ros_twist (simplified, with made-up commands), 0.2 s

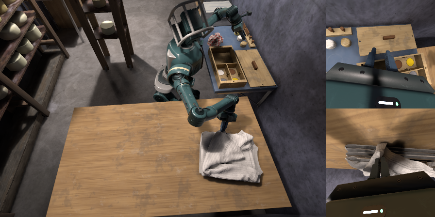R 382 -413 62, 0 -65 -76, 93 27 -24, 5. L 409 248 296, 65 0 -76, -1 -100 0, 26. Base. Camera 156 -938 1060, -16 50 -85, 96 27 -3

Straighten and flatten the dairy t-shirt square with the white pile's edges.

right_twist: {linear: {x: -0.021, y: 0.016, z: 0.045}, angular: {x: 0.00, y: 0.00, z: 0.00}}
right_gripper: {position: 0.006}
left_twist: {linear: {x: 0.000, y: 0.000, z: 0.000}, angular: {x: 0.00, y: 0.00, z: 0.00}}
left_gripper: {position: 0.026}
cmd_vel: {linear: {x: 0.000, y: 0.000}, angular: {z: 0.00}}
